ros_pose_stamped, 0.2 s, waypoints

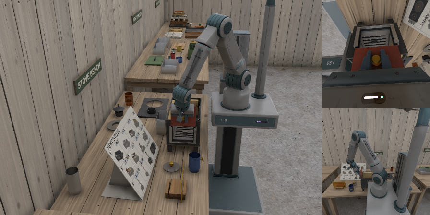R 283 -282 878, -48 0 -88, 0 -100 0, 21. Base. Camera 1687 -197 1625, -89 -12 -43, -13 99 -2
pose: {position: {x: 0.2834, y: -0.2816, z: 0.8779}, orientation: {x: -0.968, y: 0.000, z: 0.250, w: 0.000}}
gripper: {position: 0.0213}
base: {forward: 0.0000, left: 0.0000, turn_left: 0.000}

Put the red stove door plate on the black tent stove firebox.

pose: {position: {x: 0.2818, y: -0.2816, z: 0.8738}, orientation: {x: -0.968, y: 0.001, z: 0.251, w: 0.001}}
gripper: {position: 0.0000}
